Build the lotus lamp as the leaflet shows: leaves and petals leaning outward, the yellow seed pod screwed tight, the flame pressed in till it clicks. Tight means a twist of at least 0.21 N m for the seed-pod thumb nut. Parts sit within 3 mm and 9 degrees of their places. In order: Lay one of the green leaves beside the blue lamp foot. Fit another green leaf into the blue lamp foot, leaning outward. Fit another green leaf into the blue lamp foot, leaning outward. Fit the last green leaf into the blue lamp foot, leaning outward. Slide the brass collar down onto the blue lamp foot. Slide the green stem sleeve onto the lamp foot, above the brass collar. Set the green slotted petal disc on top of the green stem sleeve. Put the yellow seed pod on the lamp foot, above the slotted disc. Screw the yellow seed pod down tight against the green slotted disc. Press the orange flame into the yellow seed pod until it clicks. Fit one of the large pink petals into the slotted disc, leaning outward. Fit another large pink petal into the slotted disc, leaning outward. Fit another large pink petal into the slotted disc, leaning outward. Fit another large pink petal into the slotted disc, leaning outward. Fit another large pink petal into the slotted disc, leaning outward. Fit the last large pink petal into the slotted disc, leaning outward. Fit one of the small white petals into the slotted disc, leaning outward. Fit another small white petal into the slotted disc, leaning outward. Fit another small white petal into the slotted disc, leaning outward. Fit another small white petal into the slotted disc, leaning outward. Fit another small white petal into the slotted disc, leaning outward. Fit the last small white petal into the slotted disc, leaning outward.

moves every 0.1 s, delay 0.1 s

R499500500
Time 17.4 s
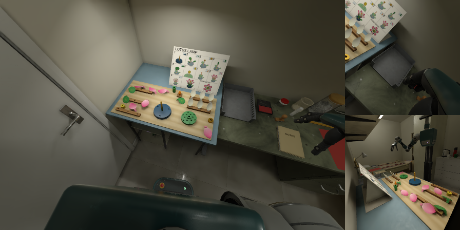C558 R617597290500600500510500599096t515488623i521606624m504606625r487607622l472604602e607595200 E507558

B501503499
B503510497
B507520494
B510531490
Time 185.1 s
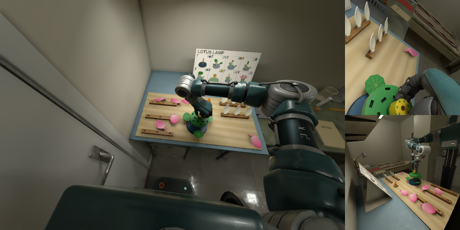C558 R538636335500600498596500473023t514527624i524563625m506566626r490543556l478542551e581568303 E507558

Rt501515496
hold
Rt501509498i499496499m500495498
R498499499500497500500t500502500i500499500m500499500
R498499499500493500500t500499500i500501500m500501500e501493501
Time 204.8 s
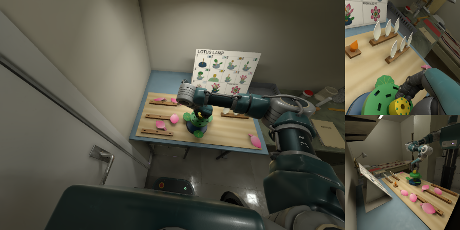C558 R538637335500600499599500516022t511529624i524565624m506566625r489543556l478541551e586576298 E507558

Rt500499500i500501500m500501500
Rt501499500i500502500m500502500
Rt501499500i500502500m500503500
Rt501498500i500503500m500503500
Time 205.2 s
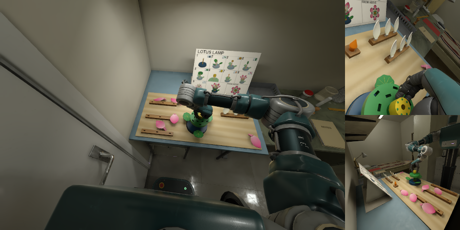C558 R538637335500600498599500515027t510526624i524567625m506568626r489543556l478541551e586576298 E507558

Rt503493500i500506501m500505500r500500503l500500502
Rt504494500r500499504l500499503
Rt503497500r501497505l501498506
Rr500498505
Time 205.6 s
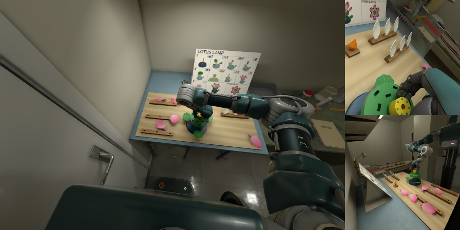C558 R538638335500600498599500515038t513520624i524573626m506573626r490542559l478541553e586577298 E507558

Rt501501501r500499505l500500503
Rr500501503l500500502
Rr500500502l500500502
Rt501500500
Rr500500501
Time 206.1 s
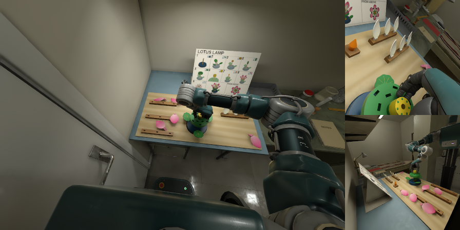C558 R538638335500600498599500515038t515521625i524573626m506573626r490540565l478540559e585577298 E507558

R499497499
R499493500e501492502
R500488505498497502500e504483503
R503484511494493506500e509475501
R508486517489486510500e514467498
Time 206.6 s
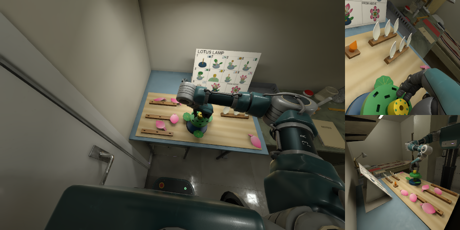C558 R538635336499600497599501517038t515520625i524573626m506573626r490540566l478540559e586573299 E507558

R513490524485477516500e518468493
R517495529485470520500e522482486
R519498532487465522500e520499484
R519500533492461522500
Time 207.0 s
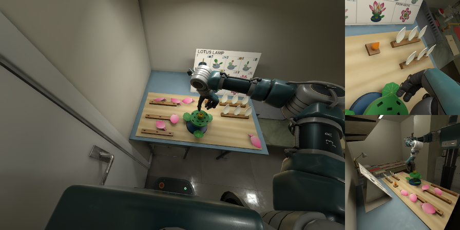C558 R543631345483595474586527543038t515520625i524573626m506573626r490540566l478540559e593562296 E507558

R518501533498459521500
R518500533506458518500
R518500533512458515500
R518502532518459510500
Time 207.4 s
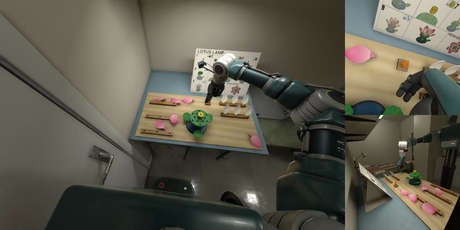C558 R550630359476587457537549579038t515520625i524573626m506573626r490540566l478540559e598564290 E507558

R518508530523462505500e506513491
R516517527526466500500e505515491
R514528524526471496500e503519490
R511534519522478494500
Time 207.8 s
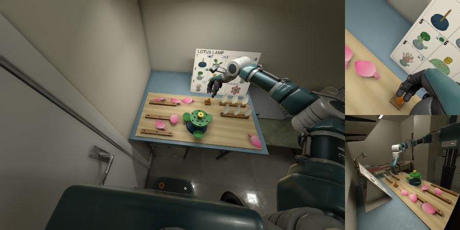C558 R559634373489596475482523596038t515520625i524573626m506573626r490540566l478540559e601569287 E507558

R507534513517485494500
R503528507511491496500
R500519502506496498500
R499509499
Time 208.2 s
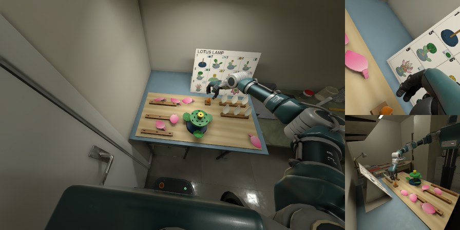C558 R563647381500600498460502591038t515520625i524573626m506573626r490540566l478540559e600577285 E507558

R498503498501500499500
hold
R499500499
hold
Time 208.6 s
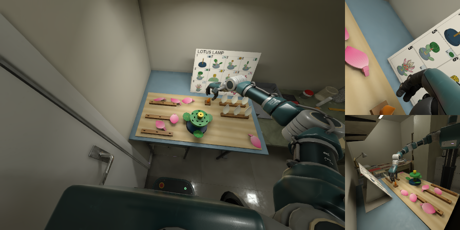C558 R563650381501600500459500591038t515520625i524573626m506573626r490540566l478540559e600579285 E507558

hold
R498504498
R498509498
R498514499
R498516499
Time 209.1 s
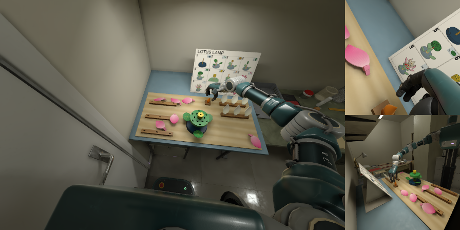C558 R563652381501600500459500591038t515520625i524573626m506573626r490540566l478540559e599580285 E507558

R498515498
R499511498
R499507499
R498504499
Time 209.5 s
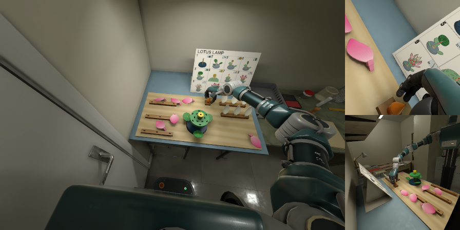C558 R563658381501600500459500591038t515520625i524573626m506573626r490540566l478540559e597583285 E507558

R498502499
R499500499
hold
hold
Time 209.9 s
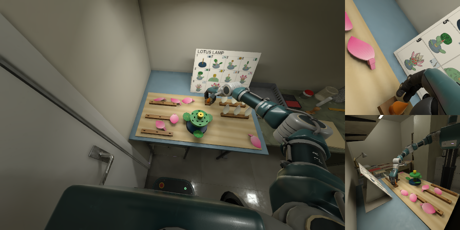C558 R563660381501600500459500591038t515520625i524573626m506573626r490540566l478540559e596584285 E507558

Rt500506500i499494500m500494500
hold
Rt500506500i500494500m500494500
Rt500505500i500494500m500494500
Rt500505500i500494500m500494500
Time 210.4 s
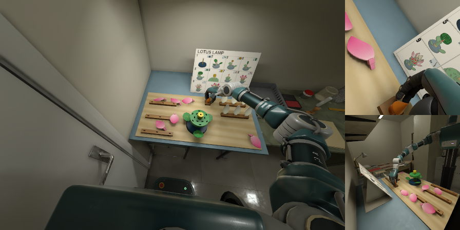C558 R563660381501600500459500591026t515526625i524567626m506567626r490540566l478540559e596584285 E507558

Rt500505500i500494500m500494500
Rt500505500i500498500m500494500
Rt500501499m500494499
Rt500506498i499495498m500497498
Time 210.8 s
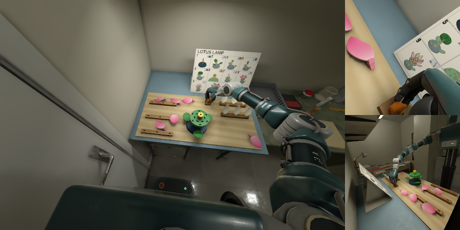C558 R563659381501600500459500591016t515530625i524562626m506561626r490540566l478540559e597584285 E507558

Rt501515495i499491497m500494496r500500497l501500498
Rt501519494i499490497m500493496
Rr500500497l501500497
Rr500500497
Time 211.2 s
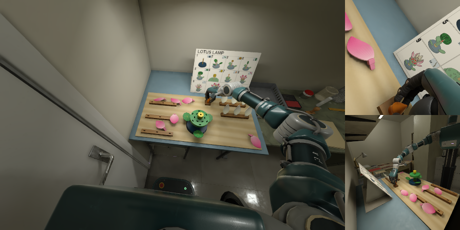C558 R563659381501600500459500591013t515532624i524561625m506559625r490540564l479540558e597584285 E507558

Rt502517495l500500498
Rm499492497r500500497l500500498
Ri497490497l500501498
Rt502518494r500501497l500501498
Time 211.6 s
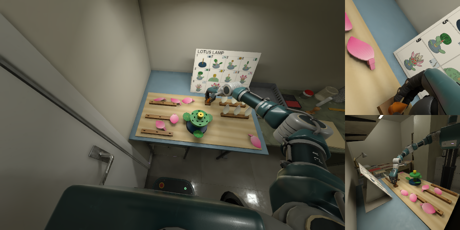C558 R563659381501600500459500591013t515533624i525561626m506560625r490540560l479540554e597584285 E507558

R499497498i498489496m500492496l500501498
R499493498t503519494i498488496r500501498l500501498
R497485495500499500500t503519493m500491496r500501498l500501498
R494476490500497500500e511486495
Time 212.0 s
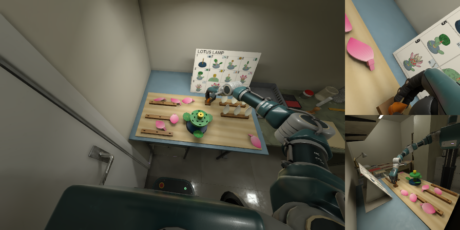C558 R563658381501600500459500591013t515533624i524561626m506559625r490541557l478541552e597583285 E507558

R489469481500494500500t502520493r499501499
R483466472500490500500t502521492i498487495r499502499
R478466463499487499500t503522492m499490495
R476466459499485499500
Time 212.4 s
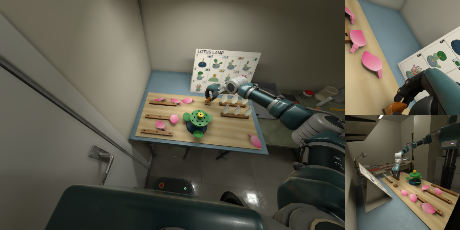C558 R558645372501600501449500586012t515533624i524561626m506559625r490543556l478542551e604577280 E507558

R474465457499484500500
R474466456498484500500
R474467456498484499500e512484486
R475467458499484499500
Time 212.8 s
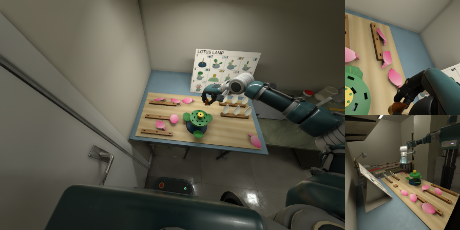C558 R548631354502600500431502572012t515533624i525560625m505559625r490543556l478542551e611571273 E507558

R477472461499486500500
R480479466499488500500
R485489474499490500500
R489500484499494500500
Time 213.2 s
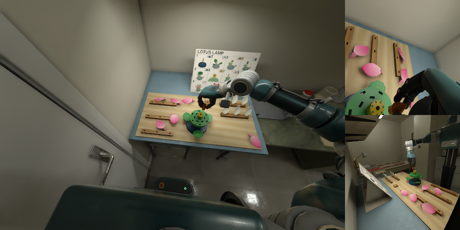C558 R540621338503600500418503558012t515533624i525560625m505559625r490543556l478542551e615566268 E507558

R494508491499497500500
R496511496i497487495m500491496
R498508498
R499504499
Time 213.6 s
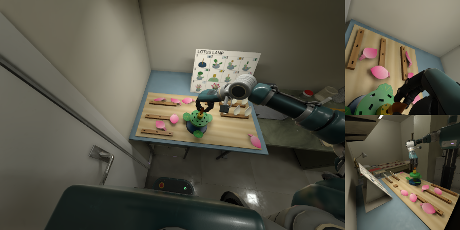C558 R538624335503600499416503554012t515533624i525560625m505559625r490543556l478542551e615567267 E507558

hold
hold
hold
R499500500500500501500
R499501500501500502500
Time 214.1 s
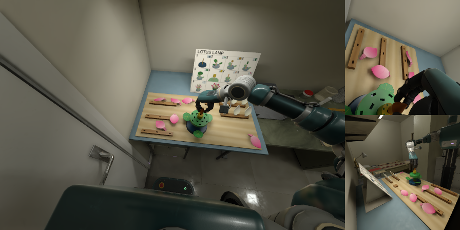C558 R538624335503600499416503554012t515533624i525560625m505559625r490543556l478542551e615567267 E507558

R499503500
R499504499
R499505499
R499506499
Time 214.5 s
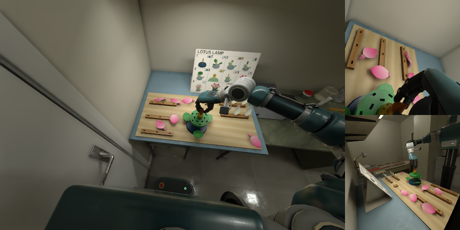C558 R538626336501600500416501554012t515533624i525560625m505559625r490543556l478542551e615568266 E507558

hold
Rm500492497
hold
hold
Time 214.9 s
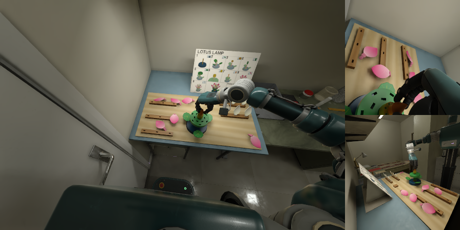C558 R538627335501600500416501554012t515533624i525560625m505559625r490543556l478542551e615569266 E507558

R499501499
R499503499
R499504499
R499505499
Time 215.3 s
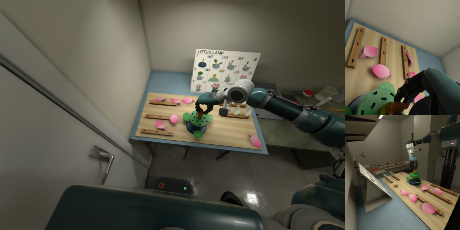C558 R538628336501600500416501554011t515533624i525560625m505558625r490543556l478542551e615569266 E507558

R499507499
R499509499
hold
R499508499
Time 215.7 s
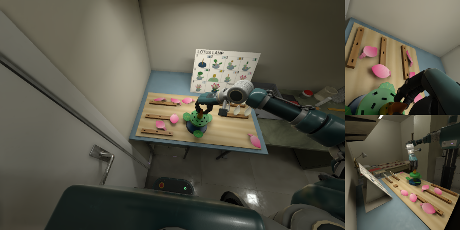C558 R538629336501600501416500554011t515533624i525560625m505558625r490543556l478542551e615569267 E507558

Ri496486495
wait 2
R500505499
R500502499
R500500500
R499497500
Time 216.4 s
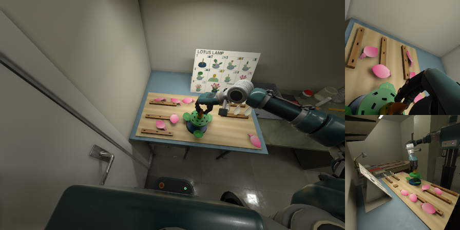C558 R538628336501600500416501554012t515533624i523560625m505558625r490543556l478542551e615569267 E507558

hold
R499497499
hold
hold
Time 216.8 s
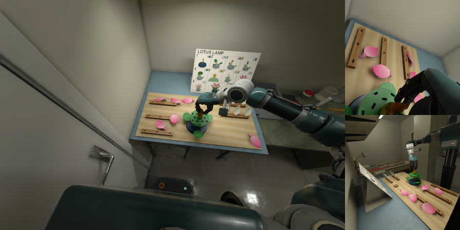C558 R538628335501600500416501554012t515533624i523561626m505559625r490543556l478542551e615569266 E507558

Rt503517494i498489496m500494497
Rt501506498i499496499m500498499
Rt500499500i500501500m500501500
R499498500t500499500i500501500m500501500
Rt500498500i500502500m500502500
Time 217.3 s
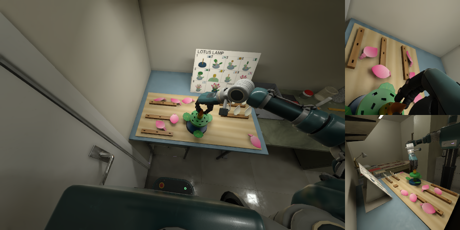C558 R538627335501600500416501554014t515532624i524562626m505559625r490543556l478542551e615569266 E507558

Rt500497500i500502500m500503500
Rt500495500i500505500m500507500r500499501l500499501
Rt500493500i500507500m500509500r500499502
Rm501507500r500498506l501498505
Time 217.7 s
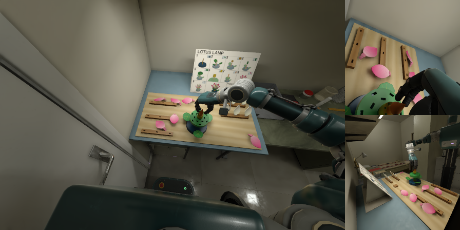C558 R538627336501600500416501554023t515528624i524566626m505565625r490543556l478541551e615569266 E507558

Rr500499504l501499503
Rr500499507l501499506
Rr500499505
hold
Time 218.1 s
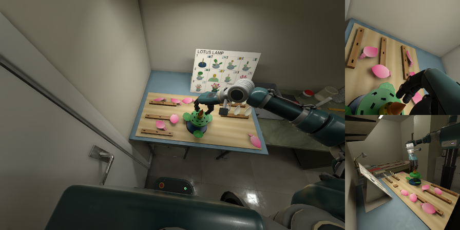C558 R538627336501600500416501554032t515524624i524570626m506570625r490541563l479539557e615569266 E507558

Rl500500502
R499498499r500500501
R500493498
R501486497e503492497
R502476497e504489496
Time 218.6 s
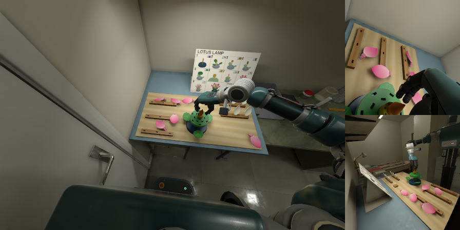C558 R538626335501600500416501554032t515523624i524570626m506570625r490540566l478539560e615568266 E507558

R502470496e504488496
R501472497e503490497
R500479498e502492498
R499488499
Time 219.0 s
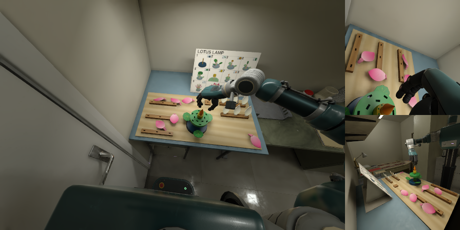C558 R539615335501600500416501554032t515523624i524570626m506570625r490540566l478539560e617563265 E507558

hold
hold
hold
Rt500499500i500502500
Rt500492502i499510502m499491494
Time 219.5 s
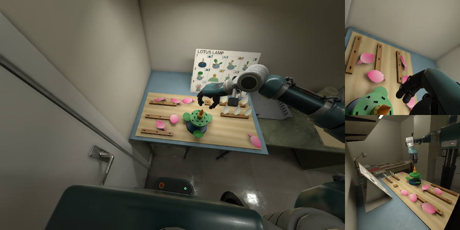C558 R539613334501600500416501554032t515523624i524570626m506570625r490540566l478539560e617562265 E507558

Rt500479502i496523501m499478478
Rt500471499i496529498m500475459
Rt500474497i495523496m499485462
hold
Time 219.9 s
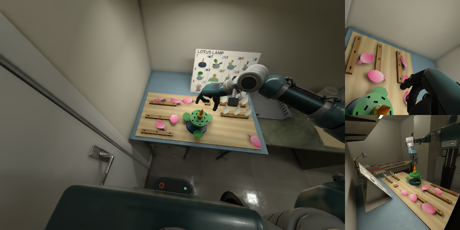C558 R539613334501600500416501554057t515499625i520598626m505544592r490540566l478539560e617562265 E507558

Ri496505498m501499492
Rm501500495
hold
Rm500501497
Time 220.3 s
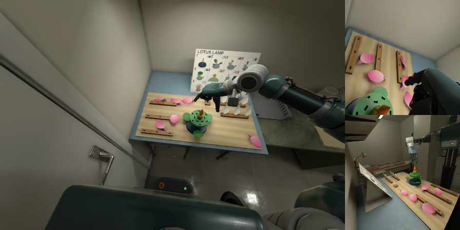C558 R539613334501600500416501554071t515488623i516606623m506543576r490540566l478539560e617562265 E507558

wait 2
Ri500498501
R498496499500499500500t500506501i500487502
R498493499500497500500t500511501i500482502
R495493500499490501500t500512501
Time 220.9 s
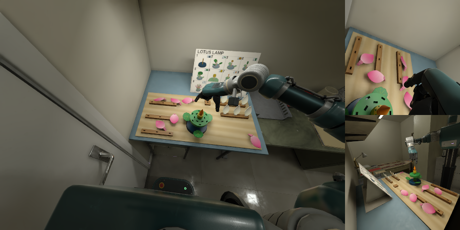C558 R539612334501600500415501553064t515492624i515597626m506544574r490540566l478539560e617562265 E507558

R492496501497481501500t500513500i500489500
R487504502495470501500t500512500i500489500
R484511503494461500500t500512500i500489500
R482515504494456500500t500512500i500489500
